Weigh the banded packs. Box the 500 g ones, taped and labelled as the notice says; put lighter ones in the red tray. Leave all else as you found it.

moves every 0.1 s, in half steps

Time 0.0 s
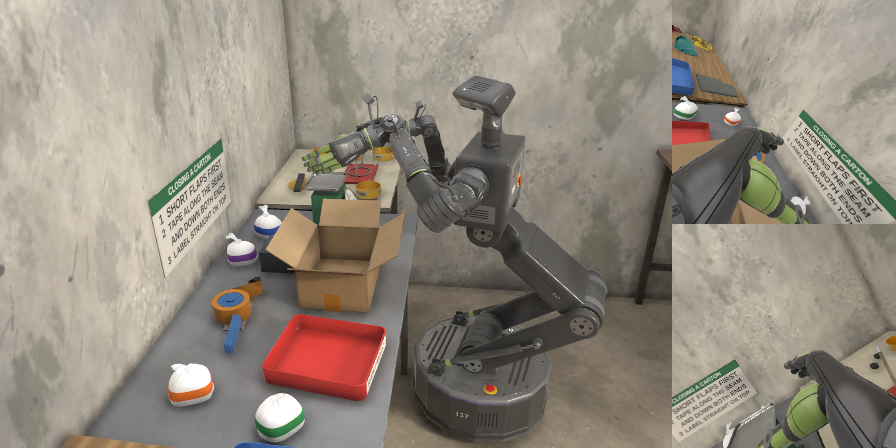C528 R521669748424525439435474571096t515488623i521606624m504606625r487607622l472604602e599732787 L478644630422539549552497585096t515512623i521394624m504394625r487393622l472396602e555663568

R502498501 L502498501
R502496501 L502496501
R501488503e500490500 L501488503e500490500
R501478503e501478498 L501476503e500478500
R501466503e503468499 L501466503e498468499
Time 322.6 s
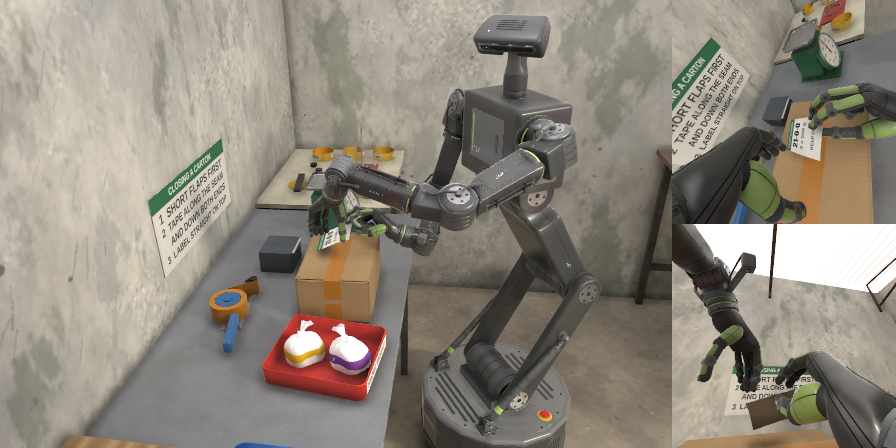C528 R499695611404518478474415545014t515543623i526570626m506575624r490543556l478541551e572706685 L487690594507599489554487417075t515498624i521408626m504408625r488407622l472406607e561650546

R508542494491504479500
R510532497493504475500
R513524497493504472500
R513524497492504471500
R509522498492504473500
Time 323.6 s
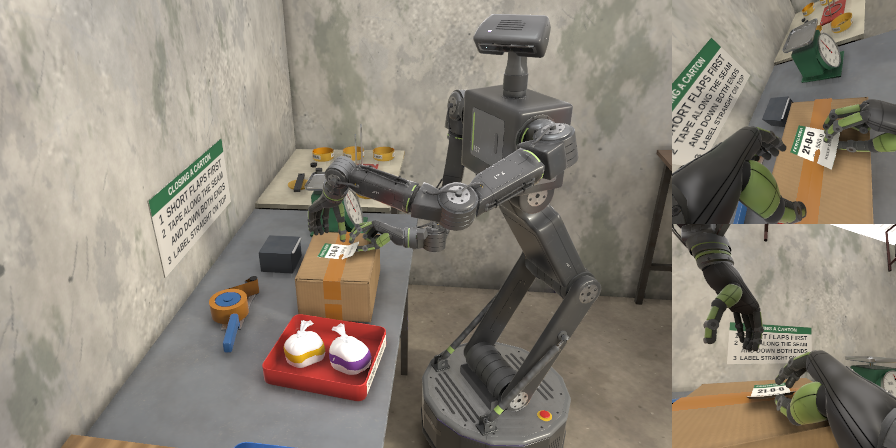C528 R503709609415549480449435557014t515543622i526570626m506575624r490543556l478541551e582708678 L487689594507599489554487417075t515498624i521408626m504408625r488407622l472406607e561650546

hold
hold
hold
R501496504
hold
hold
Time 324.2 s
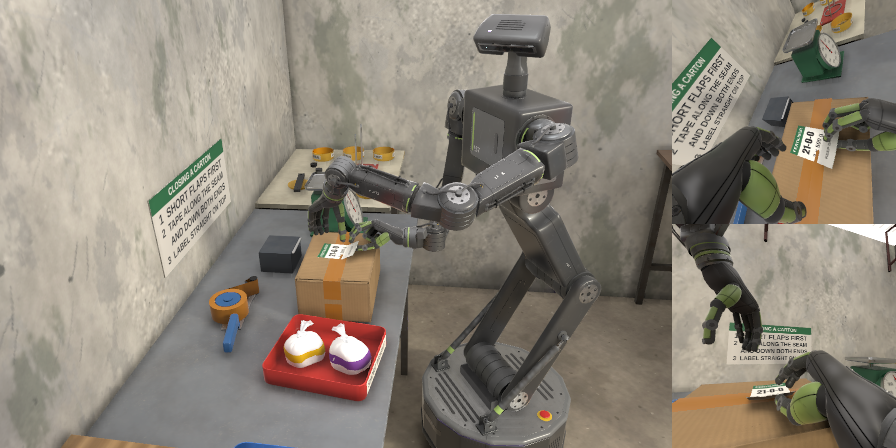C528 R503708609415549480449435557014t515543622i526570626m506575624r490543556l478541551e582708678 L487689594507599489554487417075t515498624i521408626m504408625r488407622l472406607e561650546

hold
R501498504500496500500 L503514508499500498500
R501498507500492500500 L505530516496500498500
R502498509500490500500 L506536521495500496500
R501498507500492500500 L504534522496500498500
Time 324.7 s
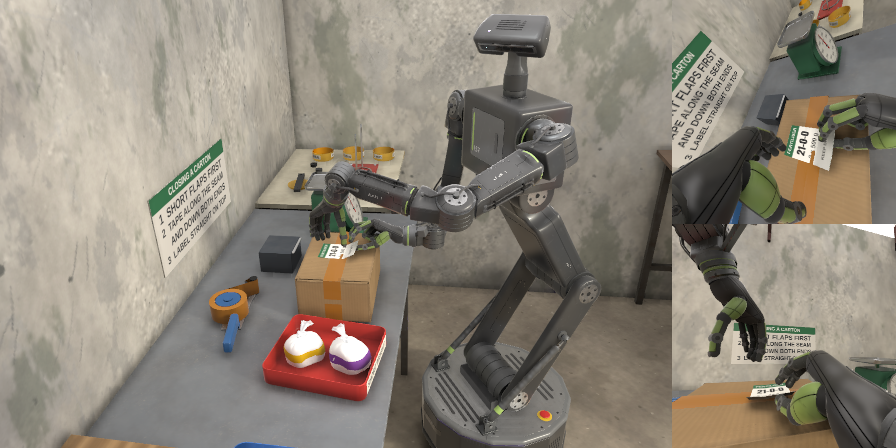C528 R503709611416549475446435554014t515543622i526570626m506575624r490543556l478541551e581708682 L487696597509599487554484417075t515498624i521408626m504408625r488407622l472406607e561652548

R502498506500492500500 L506536521496500498500
R501498504500494500500 L506534521496500498500
R501498504500494500500 L505530516496500498500
R501498504500494500500 L505526514496500498500
L503514508
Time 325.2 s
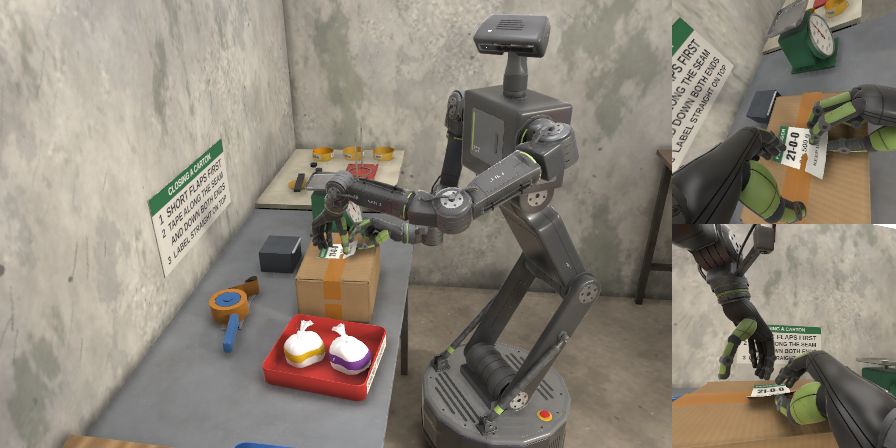C528 R503709611418549471443435550014t515543622i526570626m506575624r490543556l478541551e581709686 L489704601511598483553480418075t515498624i521408626m504408625r488407622l472406607e560656552

L501502504
hold
L503498500
hold
hold
hold
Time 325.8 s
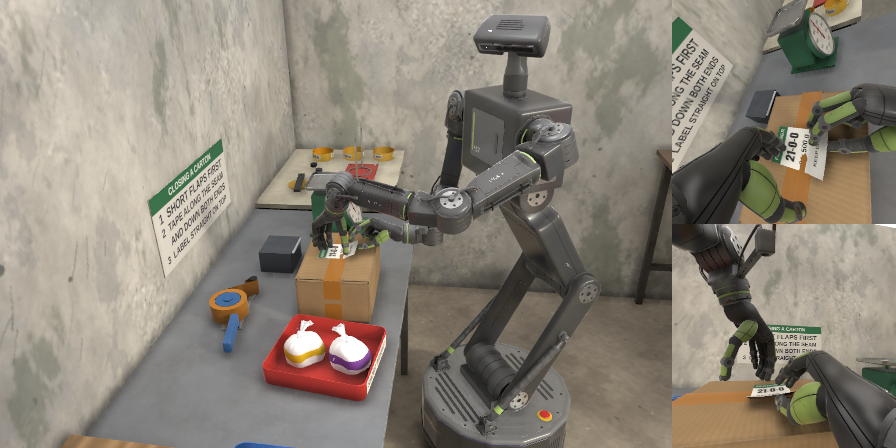C528 R503709611418549471443435550014t515543622i526570626m506575624r490543556l478541551e581709686 L488705601511598483554480418075t515498624i521408626m504408625r488407622l472406607e560656553

L503498500
hold
hold
L504504502
L504512505
L504518505e500502503
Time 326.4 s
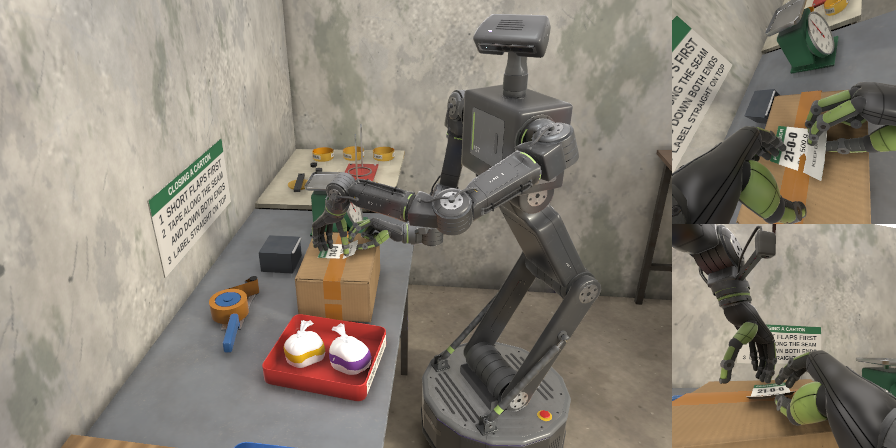C528 R503709611418549471443435550014t515543622i526570626m506575624r490543556l478541551e581709686 L489706602511598483554480418075t515498624i521408626m504408625r488407622l472406607e560657553

L505518506
L504514505
L502514506
L502510503
hold
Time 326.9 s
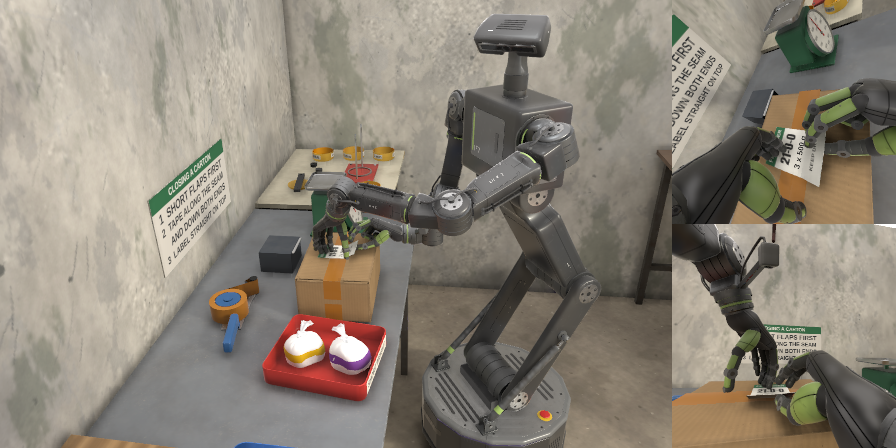C528 R503709611418549471443435550014t514543623i526570626m506575624r490543556l478541551e581708686 L489709603510598484554481418074t515498624i521411626m504409625r488407622l472406607e560658553

L504510499
Ri498501500m499500500 Li501496499
Ri498502500m498500501
Li501495499
Ri498501500 Li501495500m501499501
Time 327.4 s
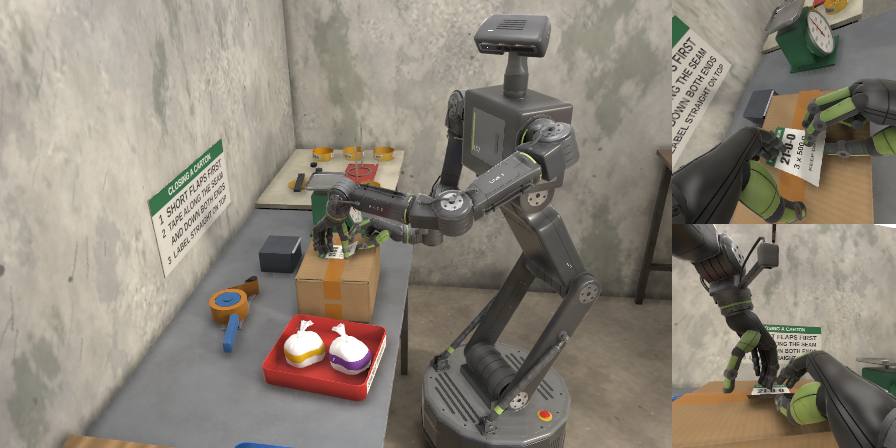C528 R503709611418549471443435550015t514543623i524572626m504575625r490543556l478541551e581708686 L489709603510598485554482418074t515498624i521410625m504409625r488407622l472406607e561658553

Ri498501500 Li501494500
hold
Ri498501500 L504508502
Li500494500
Ri499500500 L506508501
L507508499498500497500
L512508499
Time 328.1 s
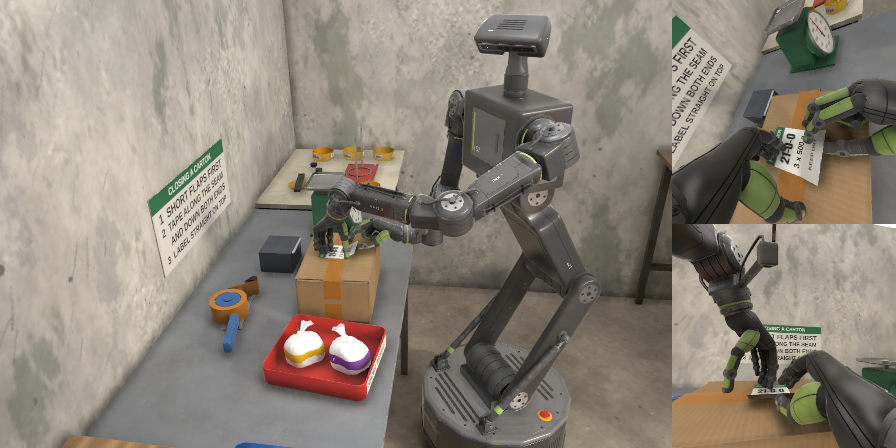C528 R503709611418549471443435550015t515543622i521573626m504575625r490543556l478541551e581708686 L489709603510598485554482418076t515498624i521408626m504407625r488407622l472406607e561658553

L517508499
L519508498
L520508497
L522508496i502501500
L525508496i502503500
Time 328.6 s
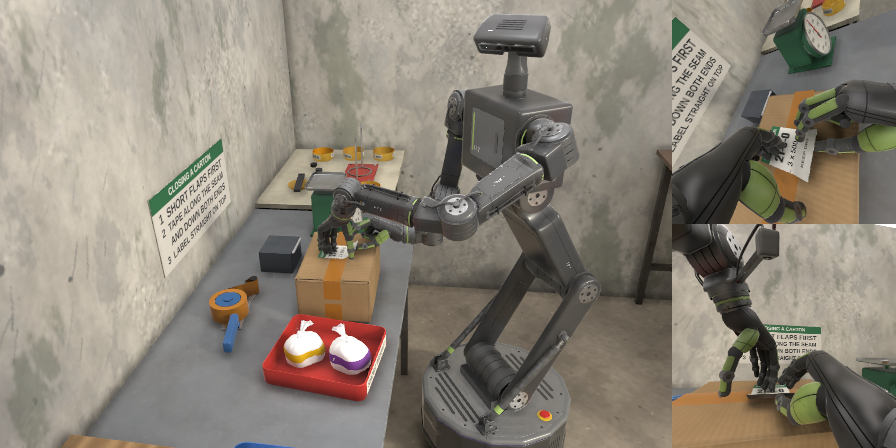C528 R503709611418549471443435550015t515543622i521572626m504575625r490543556l478541551e581708686 L493709602510598485554482418078t515498624i521403625m504407625r488407622l472406607e563659549

L524510494i502505500
L522510493i501505500m500501500
Lm500502501
Li500503501
Li499503501m501503501
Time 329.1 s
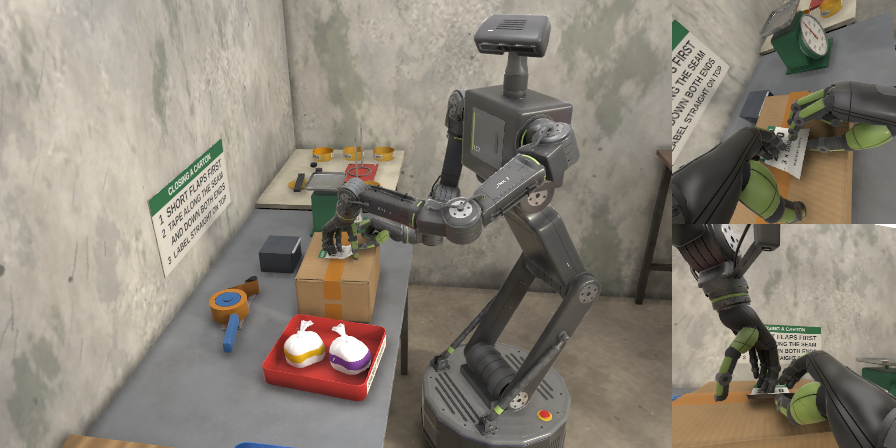C528 R503709611418549471443435550015t515543622i521572626m504575625r490543556l478541551e581708686 L495709602509598485554482418076t515498624i522407625m503407625r488407622l472406607e565660547

hold
L508510497i499503500m501503501
Lm501503501
L506512495
Li500500501
L506514495i500498500
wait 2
Li500497500
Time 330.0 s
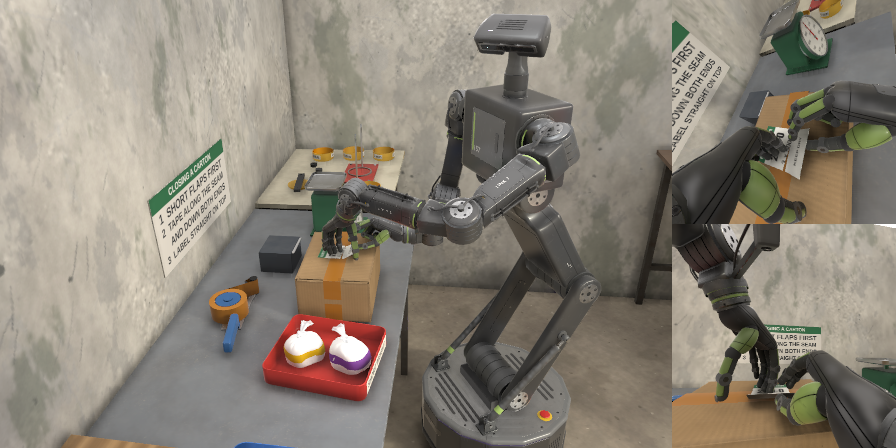C528 R503709611418549471443435550015t515543622i521572626m504575625r490543556l478541551e581708686 L495709602509599486554483418074t515498624i521410625m504408625r488407622l472406607e565660547

Lm501503501
hold
L506516495i500496499
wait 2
Li500497500
hold
R503498500
R510498500 Lm500503501
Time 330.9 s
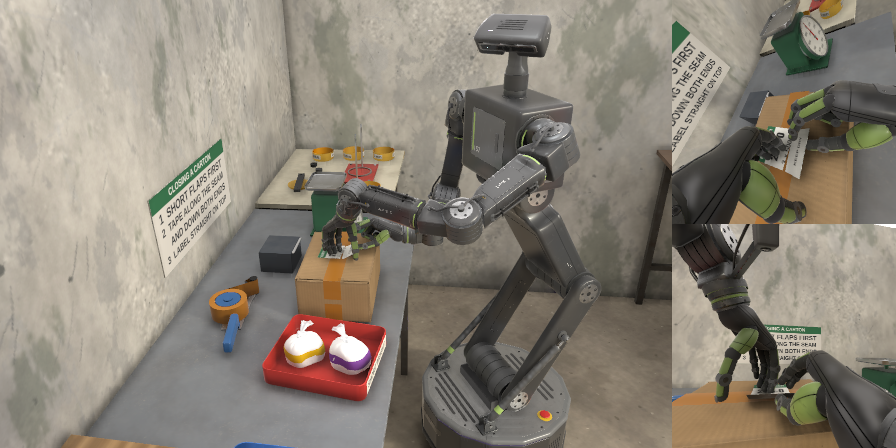C528 R503708611418549471443435550015t515543622i521572626m504575625r490543556l478541551e581708686 L495709602509599486554483418075t515498624i521408625m504408625r488407622l472406607e565661547

R518496501
R524496502 Li500498500
R525496503
R526494505
R527492509
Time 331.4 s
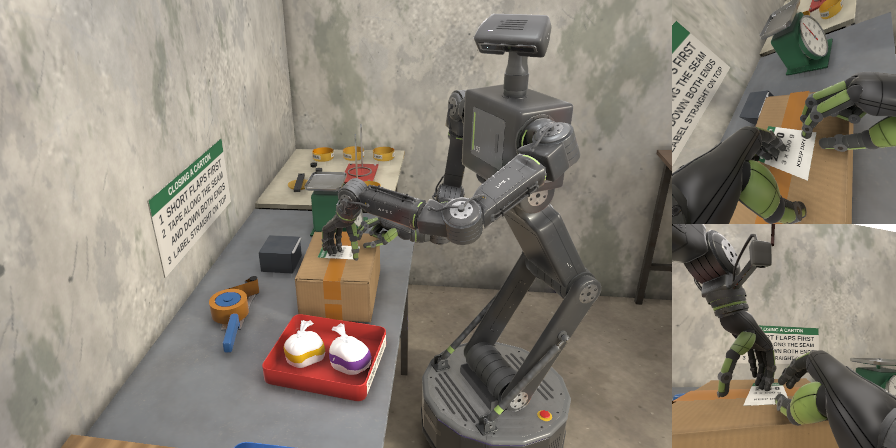C528 R510708612418549471443435550015t515543622i521572626m504575625r490543556l478541551e584709687 L495709602509599486554483417075t515498624i521408625m504408625r488407622l472406607e565661547

R527490512 Li500499500
R523492510
R515494506
Re495500504
hold
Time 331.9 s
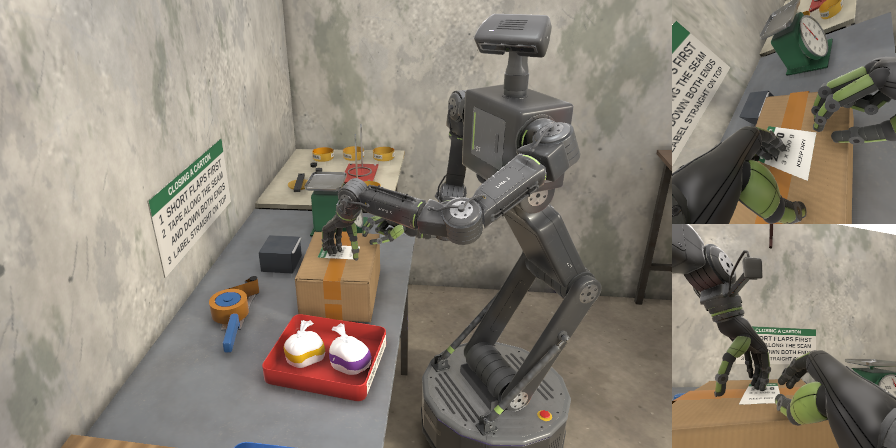C528 R514706614418549471443435550015t515543622i521572626m504575625r490543556l478541551e587709689 L495709602509599486554483418075t515498624i521408625m504408625r488407622l472406607e565661547

hold
hold
hold
hold
R502500499 Lm500502500
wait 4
Li501500500
hold
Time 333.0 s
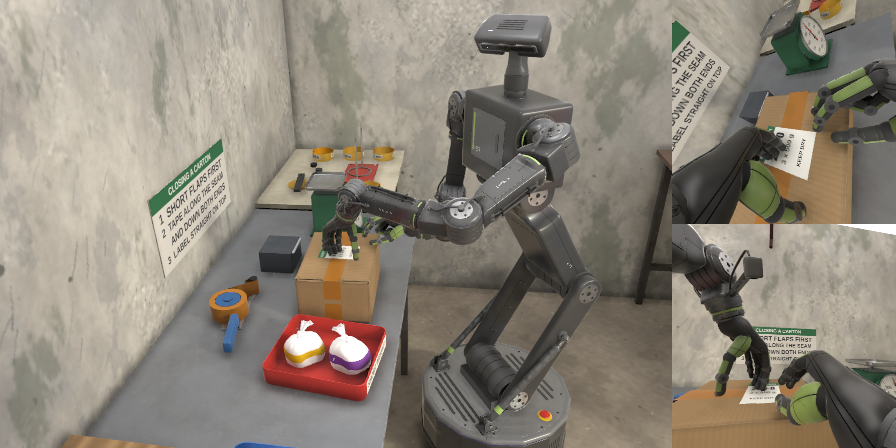C528 R513707614418549471443435550015t515543622i521572626m504575625r490543556l478541551e586709689 L495709602509599486554483417075t515498624i521407625m504409625r488407622l472406607e565661547

L510514497m500501501
L518512496
L524512494i501501500
L526512495m500501501
L528514493i500502501
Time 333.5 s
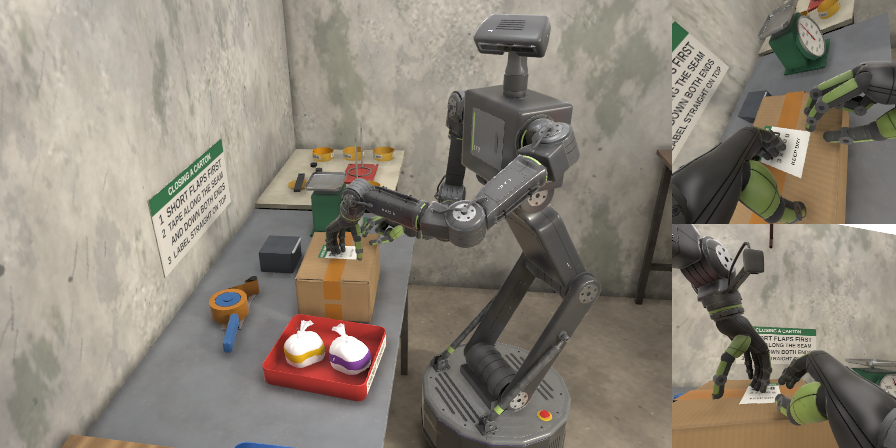C528 R513707614418549471443435550015t515543622i521572626m504575625r490543556l478541551e586709689 L498709601509599486554483418075t515498624i521407625m503409625r488407622l472406607e567661545

L528514493i500502501
R500498500 L529514495m501501501
L529514495i501504501m502501501
L526514495i501505500
L525514496
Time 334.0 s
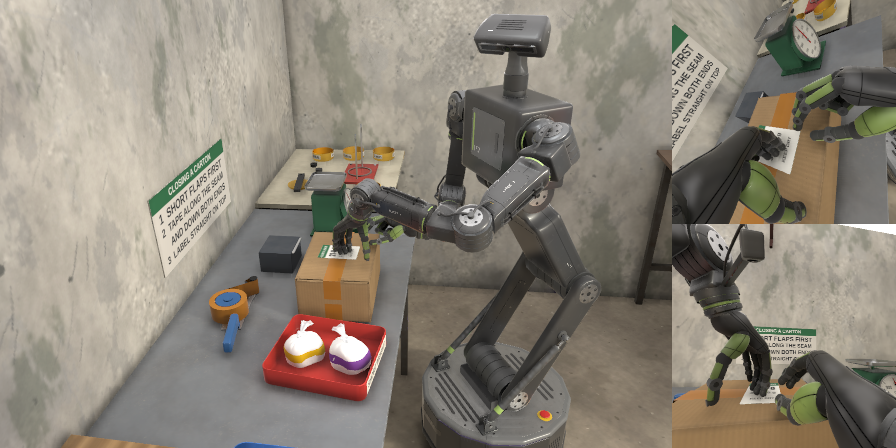C528 R513707614418549471443435550015t515543622i521572626m504575625r490543556l478541551e586709689 L503709600509599486555483418075t515498624i521408625m504409625r488407622l472406607e570663541

L522514496i501505500m501500500
L519512495
L516512498i501500500
hold
L509514498i500499500m502501501
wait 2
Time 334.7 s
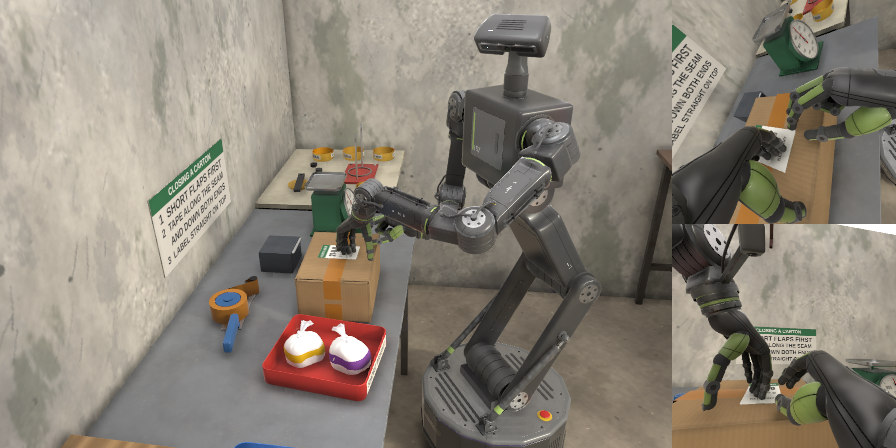C528 R513706613418549471443435550015t515543622i521572626m504575625r490543556l478541551e586709689 L505709600509599486554483418074t515498624i521410625m504408625r488407622l472406607e571663539

R503488510504494505500t500476502i503503500m502500500r500497510l501498508 L508488497t500508500i500490500m501491501r500492500l500494497
R506476521509488508500t500463502i503515500m502512500 L507460492t500514499i501482498m501482501r500489500l500492496
R509466531511484511500t500455501i502526500m502524500 L506434488500496503500i500486498
R512462539514482515500t501466499i500526499m501529500r500500502l500499502 L511424481506492508500i500494499m499493499r500493499l499493497
R514464545517478515500t501477498r500500501l500500501 L518428468513488513500m499501499l499495497
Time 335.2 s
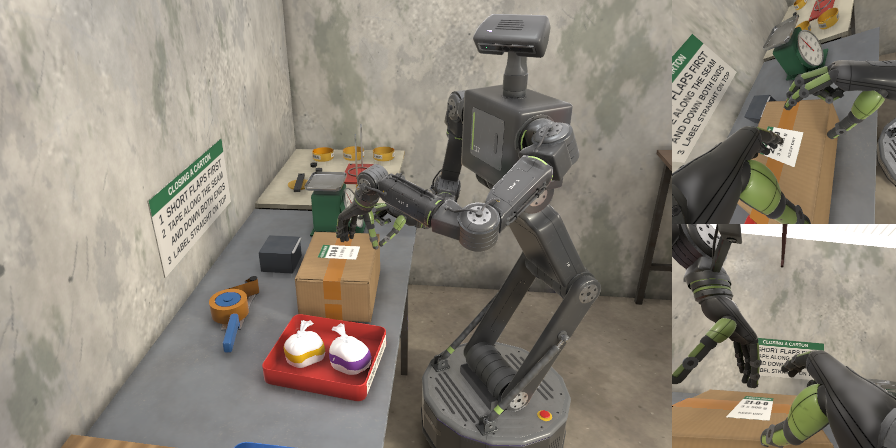C528 R515699620418545465444425536091t515495625i524600626m507601626r490540565l479539559e584708701 L507696596507599488558486420096t515512623i521393624m505392626r487395622l472398604e572659535

R515468549517476515500i500508499l500500501 L521438458518484519500l499496498
R515472555518476516500t500496499i500504499 L523450452520480522500r500499500
R513476559518478516500 L524458453521480524500i500501500
R511480560518478516500e473438602 L524460453521480524500
R511482560517478515500e471428599 L524462456521480524500
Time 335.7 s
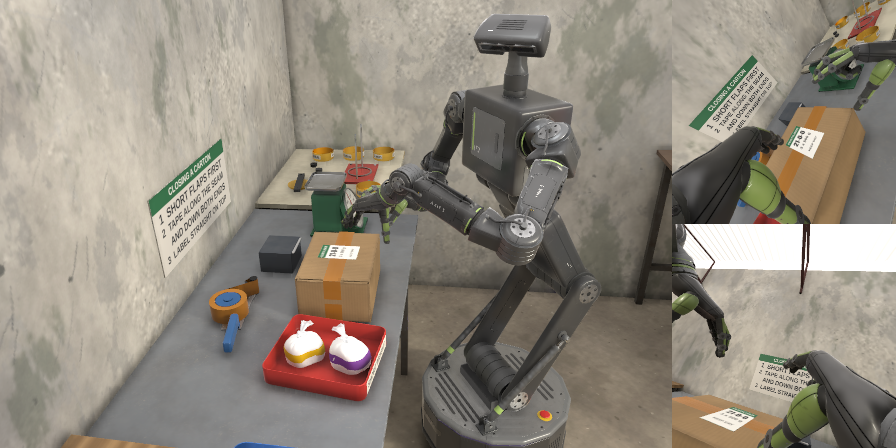C528 R518692635420540455451414510096t515488623i524605624m507606625r490540566l479539559e579696729 L512683584486599507572515432096t515512623i521395624m504394625r487393621l472395602e590660520

R512480561517478515500 L523462454521480524500
R512482561518478516500 L523462454520480522500
R511482560518476516500 L526462455520480522500
R510482558517478515500 L524464456520482522500
R510482555515480513500 L522466457520482522500
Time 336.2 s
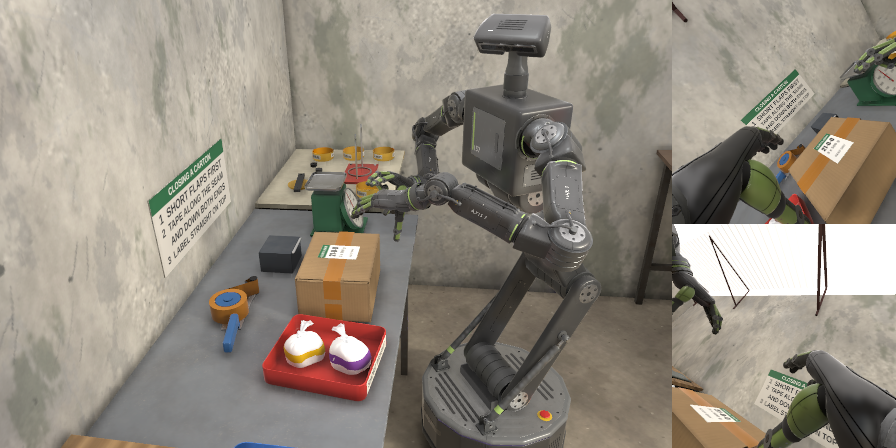C528 R521687651425537444464408487096t515488623i523606624m507606625r490540566l479539559e573671752 L517673573462590521576543452096t515512623i521394624m504394625r487393621l472395602e612660511

R508484549513482513500 L521468461517484522500
R507488538510486510500 L516476472512488516500
R505492526508492507500 L511484484507492509500
R503494513504496505500 L505492494504496505500
R501498504501498502500
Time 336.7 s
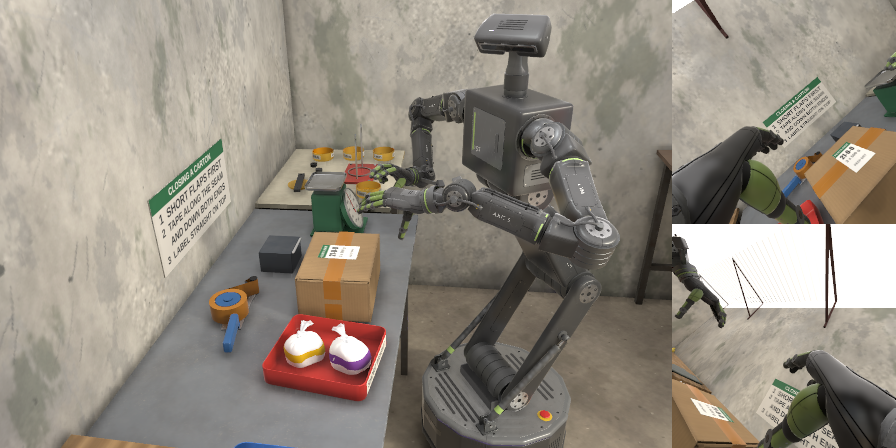C528 R523685658428536440473407477096t515488623i523606624m507606625r490540566l479539559e570654759 L519668567451584525575555462096t515512623i521394624m504394625r487393621l472395602e625657508

hold
hold
R502498499
hold
hold
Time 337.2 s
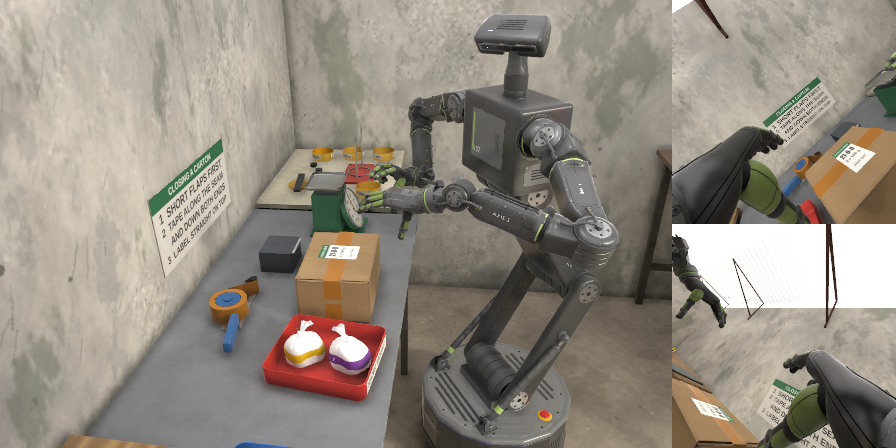C528 R523685658429536440472407477096t515488623i523606624m507606625r490540566l479539559e570654759 L519669567451584525575555462096t515512623i521394624m504394625r487393621l472395602e625658508

hold
hold
hold
hold
hold
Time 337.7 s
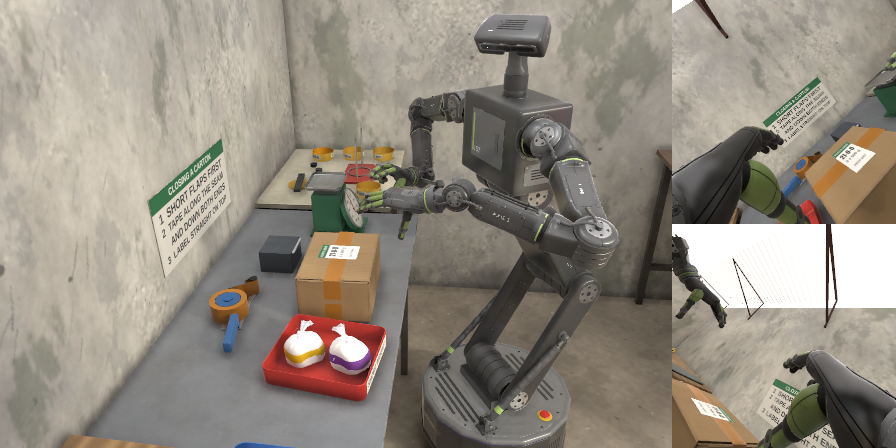C528 R523685658429536440472407477096t515488623i523606624m507606625r490540566l479539559e570654759 L519669567451584525575555462096t515512623i521394624m504394625r487393621l472395602e625658508

done
